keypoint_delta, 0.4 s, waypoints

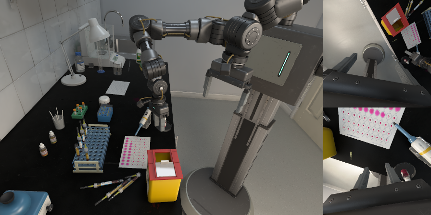R 43 609 751, 13 98 -13, -48 18 86, 46. L 220 316 541, 0 100 0, -71 0 70, 110. Camera 705, 5 55 83, 100 -9 0

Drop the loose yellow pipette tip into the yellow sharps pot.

R479509412530489500577485516 L500500500
